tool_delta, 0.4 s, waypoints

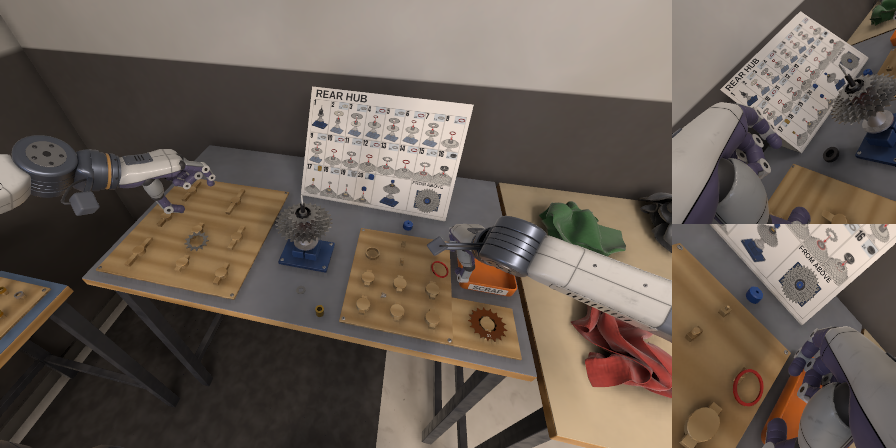R 258 539 414, 4 100 5, 5 -6 100, 27, tips 16 18 106, 16 77 107, 6 43 74, -10 40 66, -22 39 60. L -279 401 475, 33 91 25, -72 41 -56, 41, tips 15 -8 117, 15 -85 118, 6 -44 74, -10 -40 66, -22 -39 60. Base. Head 13 45. Camera 597, 0 71 70, 100 0 0

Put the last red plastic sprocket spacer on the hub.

R515515558495506501499t500500500i500501500m500500500r500500501l500500500 L500500500500500500501t500500500i500500500m500500500r500500500l500500500 B500500500
